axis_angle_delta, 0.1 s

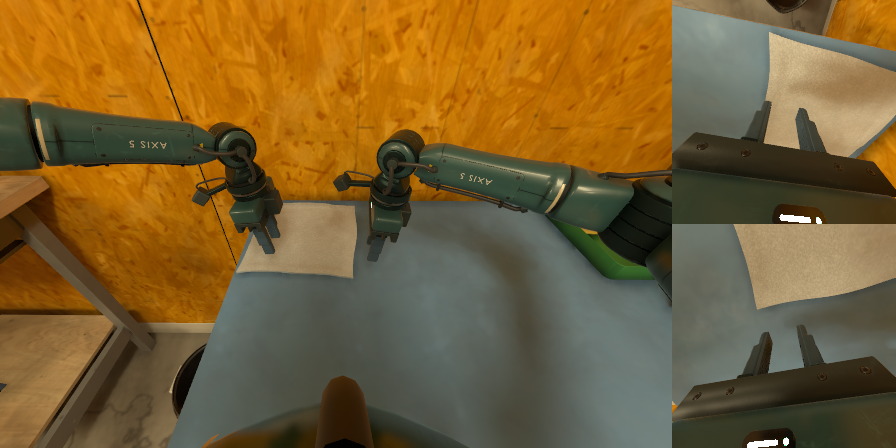R 494 -65 860, 1 12 -99, 100 -5 0, 36. L 502 145 867, 0 -15 -99, 100 -5 1, 36. Base. Camera 114 3 1246, 76 2 -65, 2 -100 0

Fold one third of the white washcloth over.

right position: 0.0 -0.1 0.0; rotation: 1.00 -0.01 -0.05 0.1
left position: 0.0 0.0 0.0; rotation: 1.00 -0.03 -0.08 0.1
base: -0.4 2.3 -0.1
